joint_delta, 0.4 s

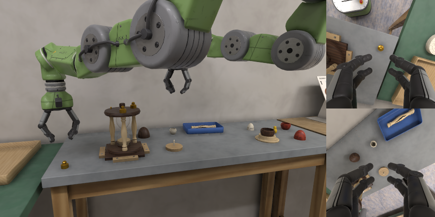R joints -2 15 72 26 121 148 -93, 592 -174 227, 0 1 -100, -82 -58 0, 32, tips 19 -24 146, 18 24 146, -18 24 146, -18 -23 146. L joints 12 25 49 21 40 -118 -71, 622 309 109, -1 -1 -100, 16 99 -1, 39, tips 18 28 146, 18 -28 147, -18 -28 146, -18 27 146. Torso joints 826. Base. Camera -131 440 334, 79 -58 -20, -60 -80 -1

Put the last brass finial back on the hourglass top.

R500499502499500501499501t500499500i500500500m500499500r500500500 L502513432493446596585499t500500500i500500500m500500500r500499500 B500500500
